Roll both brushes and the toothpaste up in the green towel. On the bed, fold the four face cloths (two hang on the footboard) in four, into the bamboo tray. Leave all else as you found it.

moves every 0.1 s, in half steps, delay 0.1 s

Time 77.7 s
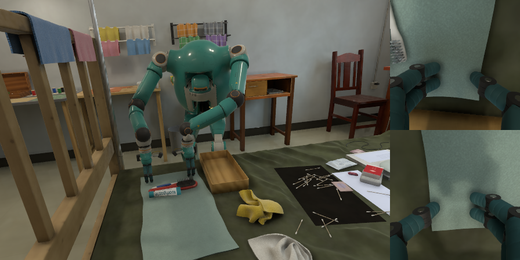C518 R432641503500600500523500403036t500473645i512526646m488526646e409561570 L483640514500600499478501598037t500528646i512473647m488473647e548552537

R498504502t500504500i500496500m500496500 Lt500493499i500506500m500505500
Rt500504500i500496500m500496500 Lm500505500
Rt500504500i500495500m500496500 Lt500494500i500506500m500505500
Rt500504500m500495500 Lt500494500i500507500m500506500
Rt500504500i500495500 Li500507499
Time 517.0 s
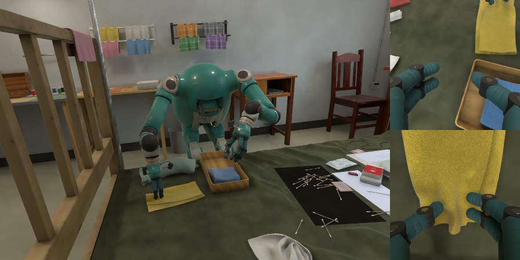C518 R451635459501600498535498406029t500476645i512523647m488522646e431593530 L533598468450575456456522587042t500530645i512471647m488471647e601582551

R502508500 L574470505493502507500
R500510500 L576474507493502507500
R500508500 L578476507495500509500
R500508502 L576478507495502509500
R500508502 L576480507495502507500
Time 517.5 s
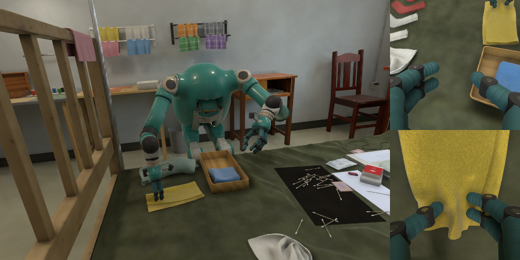C518 R451637459501600498535498406029t500476645i512523647m488522646e431593531 L555590470443568453456523587042t500530645i512471647m488471647e617581561

R500508500 L572482506495502507500
R500508500 L566486507495502507500
R500506500 L551492505497500505500
R500504500 L533496503498500502500
L514498502
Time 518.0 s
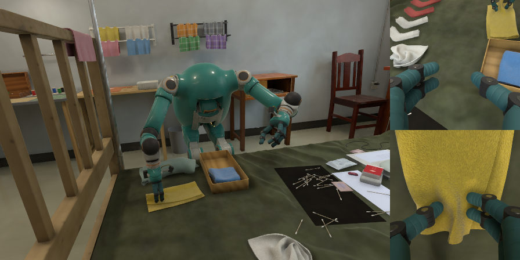C518 R451639459501600498535498406030t500476645i512523647m488522646e431594531 L571586472440563451456525586042t500530645i512471647m488471647e624580566

hold
L502500500
hold
R500502500
Rt500500501
R500504500
hold
R500504500m500501501
hold
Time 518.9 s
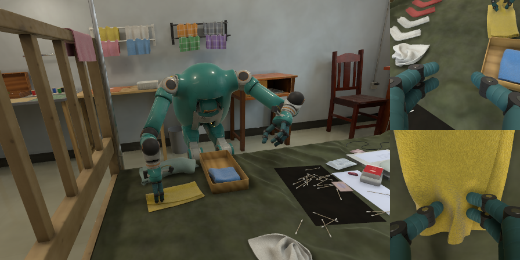C518 R451639459501600498535498406029t500476646i512523647m488523647e432594531 L573586472439562451456525586042t500530645i512471647m488471647e624580567

hold
hold
Ri500516501m500516501
Ri500517501m500517501
Ri500516500m500517500
Ri500513499m500514499
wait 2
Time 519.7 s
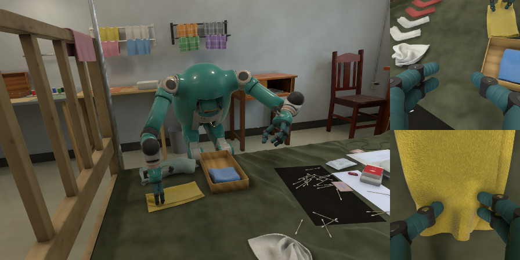C518 R451639459501600498535498406045t500476646i512538647m488539647e432594531 L573586472439562451456525586042t500530645i512471647m488471647e624580567

Ri500503500
hold
hold
R504488501502506502500
R508474503502514502500
R515468504502524500500
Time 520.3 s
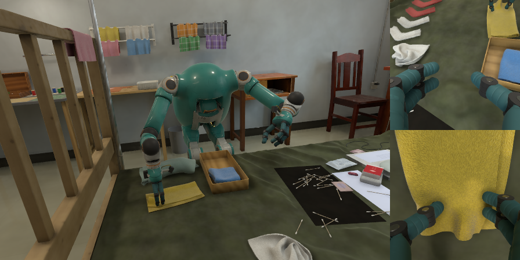C518 R451637459500600499532499405051t500476646i512544647m488545647e432594530 L573586472439562451456525586042t500530645i512471647m488471647e624580567

R519468503504532499500
R521480505502536502500
R521492507500536502500
R521498507500536500500
R521498507500536500500
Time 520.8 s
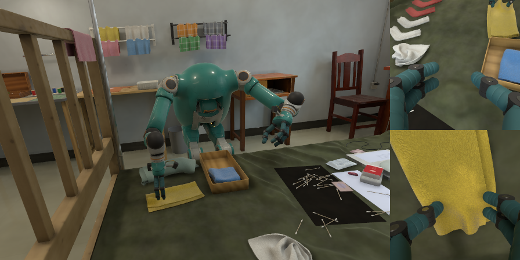C518 R456632461500600500502500400051t500476646i512544647m488545647e438595530 L573586472439562451456525586042t500530645i512471647m488471647e624580567

R521498507500536500500
R521498507500536500500
R519498505500536500500
R521500505500536500500
R519500507500534500500
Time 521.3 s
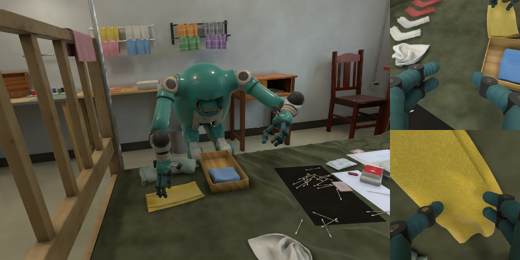C518 R462632463500600500468500405051t500476646i512544647m488545647e445597531 L573586472439562451456525586042t500530645i512471647m488471647e624580567

R519500507500534500500e506504501
R517500506500536500500e498500498
R515500506500536500500e498500498
R517502506500536500500e502502502
R515504506500536500500e506502501
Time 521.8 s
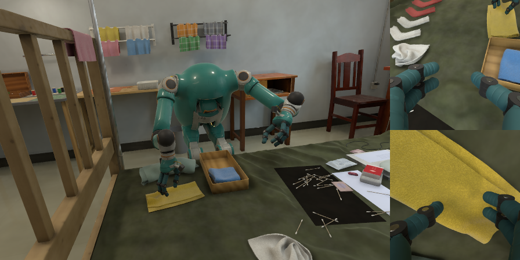C518 R467632464500600500439500421051t500476646i512544647m488545647e446598531 L573586472439562451456525586042t500530645i512471647m488471647e625580567

R515506506500534500500e510504503
R515506506500536500500e513506504
R515508506500536500500e515508506
R513510504500534500500
R511510504500532500500
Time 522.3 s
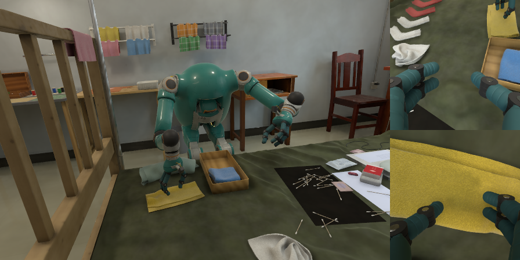C518 R471633466500600500416500446051t500476646i512544647m488545647e449600533 L573586472439562451456525586042t500530645i512471647m488471647e625580567

R509508505500530500500
R508506503500522500500
R504506501500514500500
R502502500500508500500
hold
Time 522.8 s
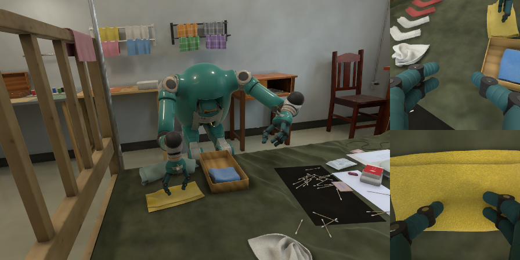C518 R473635467500600500407500464051t500476646i512544647m488545647e452601534 L573586472439562451456525586042t500530645i512471647m488471647e625580567

R500500500
hold
Rt500511499i500510500m500511500
Rt500513499i500509501m500508501
Ri500509501m500508501
Ri500507501m500506501
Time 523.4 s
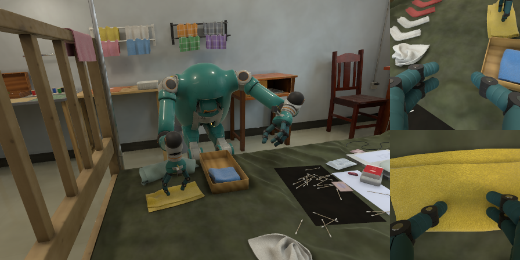C518 R473635467500600500406500465049t500486645i512552647m488553647e453601534 L573586472439562451456525586042t500530645i512471647m488471647e625580567

Rt500502500i500507501m500506501
Ri500507500m500506500
Ri500507500m500506500
Ri500507500m500507500
Ri500507500m500506500
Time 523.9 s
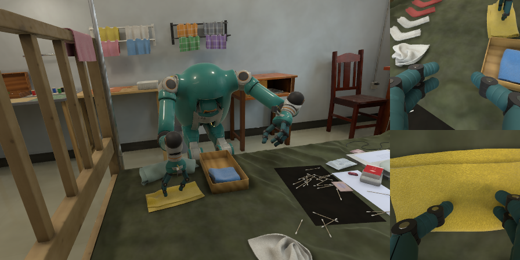C518 R473635467500600500406500465056t500489645i512563648m488562648e453601534 L573586472439562451456525586042t500530645i512471647m488471647e625580567

Ri500507499m500506499
Ri500507498m500507499
Ri500505499m500507499
hold
hold
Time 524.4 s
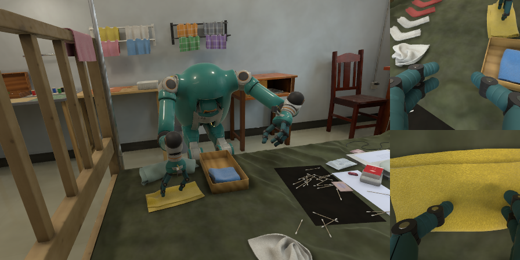C518 R473635467500600500406500465068t500489645i512574647m488574647e453601534 L573586472439562451456525586042t500530645i512471647m488471647e625580567

R500502500
R500506500
R500512500
R500514500500500502500
R500514498
R500512498498500502500
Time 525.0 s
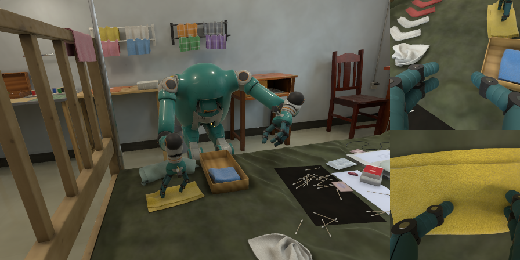C518 R473638467499600500406499465068t500489645i512574647m488574647e453602534 L573586472439562451456525586042t500530645i512471647m488471647e625580567

R500510500
R500506500
hold
hold
Ri500498499m500499499
Ri500497499m500498499
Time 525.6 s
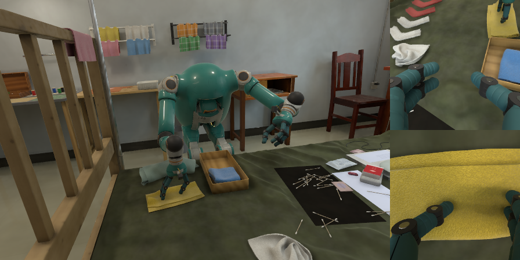C518 R473639466498600500406498465067t500489645i512573647m488574647e453602535 L573586472439562451456525586042t500530645i512471647m488471647e625580567

Ri500496500m500497500
Ri500493501m500494501
Ri500492501m500493501
Ri500492501m500493501
Ri500492500m500493500
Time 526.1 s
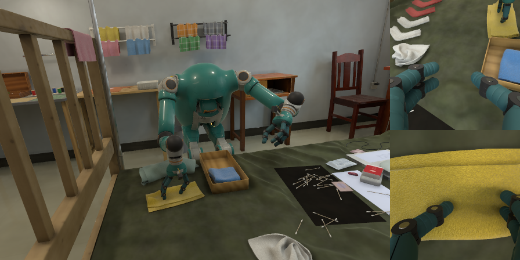C518 R473639466498600500406498465059t500489645i512565647m488567647e453602535 L573586472439562451456525586042t500530645i512471647m488471647e625580567

Ri500492500m500493500
Ri500493500m500493500
R500502500m500493500
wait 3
Ri500489500m500489500
Ri500483500m500483500
